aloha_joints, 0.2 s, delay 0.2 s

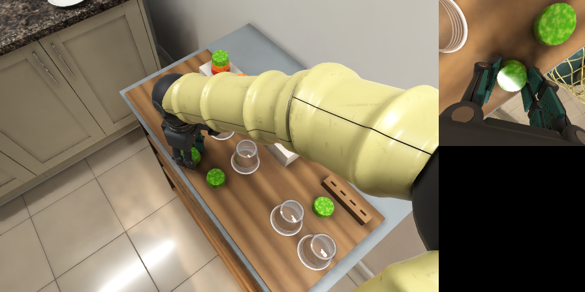R joints 132 16 47 112 -56 -54 -23, 634 26 920, 0 -1 -100, -100 -5 0, 46. Torso joints 552. Camera 360 -203 1566, 44 23 -87, 41 -91 -3
[2.296, 0.276, 0.828, 1.960, -0.985, -0.950, -0.398, 0.41, 0.552]

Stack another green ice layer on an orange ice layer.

[2.331, 0.357, 0.895, 1.872, -0.931, -1.112, -0.610, 0.35, 0.552]
